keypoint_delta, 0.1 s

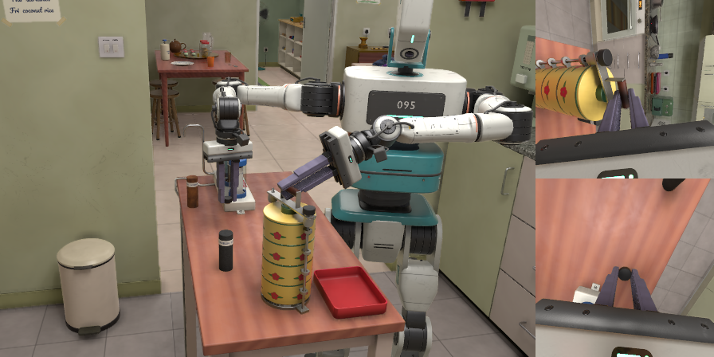R -99 578 1358, -1 100 0, -92 -1 -40, 25. L 52 417 1030, -84 42 -33, -37 -90 -21, 15. Base. Camera 682, 1 36 93, 100 -3 0

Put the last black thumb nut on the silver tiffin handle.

R514472465494500505510500499 L499499501504506499501497496 B500500500
